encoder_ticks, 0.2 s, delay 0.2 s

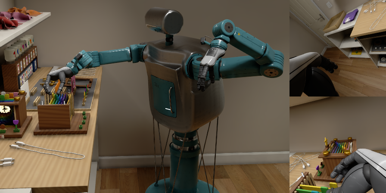R joints 97 26 -74 91 33 -67 121, 719 -53 152, 46 62 -64, 81 -59 2, 23, tips 13 23 126, 23 61 126, 7 61 125. L joints 92 123 -33 130 103 -91 39, 297 469 246, 0 0 -100, -91 -42 0, 96, tips 15 12 123, 21 -106 124, 4 -106 125. Torso joints 179. Base. Camera 1285 1535 638, -53 -80 -30, -84 55 1
3147,2347,1209,3087,2429,1282,3429,23,13,23,126,23,61,126,7,61,125,3095,3443,1675,3525,3225,1012,2493,96,15,12,123,21,-106,124,4,-106,125,179,0,0,2048

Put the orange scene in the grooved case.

3183,2459,1235,3176,2522,1265,3377,16,15,31,125,23,62,126,7,62,125,3095,3443,1675,3526,3225,1012,2494,96,15,12,123,21,-106,124,4,-106,125,179,0,0,2048
